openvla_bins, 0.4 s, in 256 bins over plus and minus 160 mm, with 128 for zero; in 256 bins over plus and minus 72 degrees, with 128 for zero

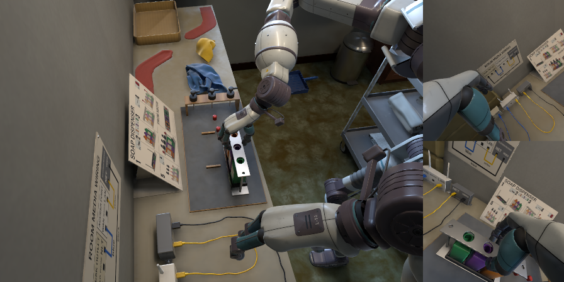R 92 7 1099, 2 61 79, -99 11 -6, 38, tips 21 27 153, 33 85 155, 9 86 154. L 122 189 533, 0 59 81, 100 1 -1, 119, tips 21 13 152, 30 -130 154, 6 -130 154. Base. Camera 1054, 0 -59 -81

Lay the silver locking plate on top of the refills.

128 131 132 128 129 129 49 128 128 128 128 128 128 128 128 128 128 128 128 128 128 128 255 128 128 128 128 128 128 128 128 128 128 128 128
